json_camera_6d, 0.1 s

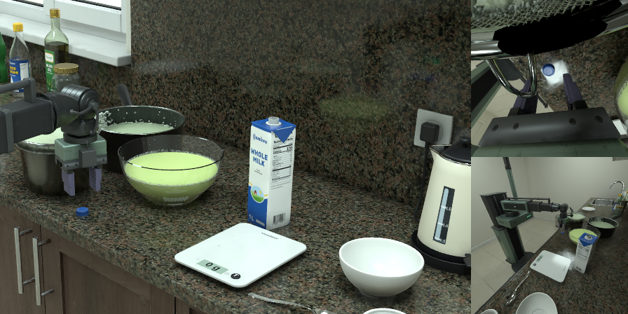R -326 60 1628, -3 94 34, 84 -16 51, 46. Camera 689, 3 -94 -34
{"arm": {"position": [-0.326, 0.060, 1.628], "rotation": [-0.534, -0.304, 0.789, 0.845, -0.156, 0.512], "gripper": 0.046}}

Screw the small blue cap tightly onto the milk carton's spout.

{"arm": {"position": [-0.327, 0.075, 1.633], "rotation": [-0.534, -0.304, 0.789, 0.845, -0.156, 0.512], "gripper": 0.046}}
